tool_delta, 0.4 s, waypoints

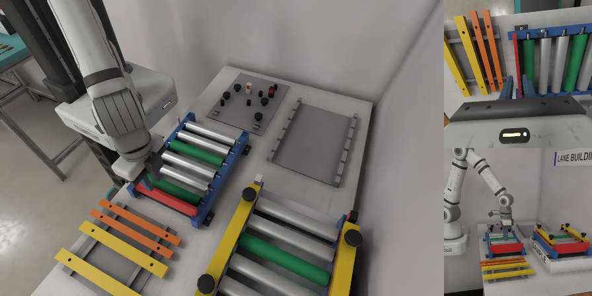R -183 510 316, 0 100 1, 45 -1 89, 20. Base. Camera 1501, -2 78 63, 100 3 0

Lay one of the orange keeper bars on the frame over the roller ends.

R500500500500500500500 B491500500
